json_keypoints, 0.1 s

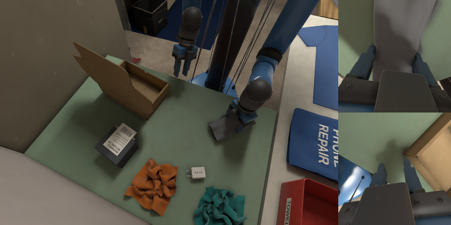R 408 -120 111, 42 2 -91, 72 -61 32, 36. L 502 178 40, 3 -1 -100, -65 -76 -1, 73. Base. Camera 889 78 702, -41 -23 -88, -45 89 -2
{"right": {"points": [357.7, -122.4, 219.2, 388.3, -102.8, 101.5, 428.6, -136.8, 119.5]}, "left": {"points": [497.9, 179.2, 160.0, 471.7, 142.7, 39.4, 531.8, 213.5, 40.7]}, "base": [0.0, 0.0, 0.000]}

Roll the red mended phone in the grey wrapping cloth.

{"right": {"points": [357.6, -122.5, 219.2, 388.2, -102.9, 101.5, 428.5, -136.9, 119.5]}, "left": {"points": [493.3, 204.0, 160.7, 474.6, 168.0, 40.2, 519.9, 238.8, 41.3]}, "base": [0.0, -0.1, 0.000]}
